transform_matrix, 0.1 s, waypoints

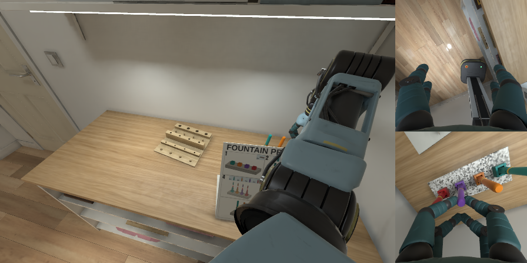R 132 -756 142, 0 0 -100, 99 15 0, 7, tips 18 -11 130, 19 12 131, -19 5 130, -19 -5 130. L 509 213 340, 0 0 -100, 0 -100 0, 112, tips 19 66 131, 19 -66 131, -19 -66 131, -19 66 131. Base. Head -46 41. Camera 111 -62 634, 52 -54 -66, -72 -70 0
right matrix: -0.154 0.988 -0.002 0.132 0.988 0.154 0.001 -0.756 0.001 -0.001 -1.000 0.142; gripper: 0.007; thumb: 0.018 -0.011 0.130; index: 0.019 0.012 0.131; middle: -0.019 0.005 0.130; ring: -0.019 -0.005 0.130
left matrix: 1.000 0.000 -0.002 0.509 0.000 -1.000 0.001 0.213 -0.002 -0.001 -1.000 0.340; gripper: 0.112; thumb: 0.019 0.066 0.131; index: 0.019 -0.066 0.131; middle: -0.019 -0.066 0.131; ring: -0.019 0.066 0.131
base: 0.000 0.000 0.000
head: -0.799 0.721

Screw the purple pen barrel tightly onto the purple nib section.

right matrix: -0.336 0.942 0.001 0.135 0.942 0.336 0.001 -0.755 0.001 0.001 -1.000 0.143; gripper: 0.000; thumb: 0.019 0.013 0.117; index: 0.017 -0.027 0.103; middle: -0.019 -0.029 0.103; ring: -0.019 0.029 0.103
left matrix: 1.000 0.000 -0.001 0.508 0.000 -1.000 0.000 0.212 -0.001 0.000 -1.000 0.341
head: -0.781 0.719
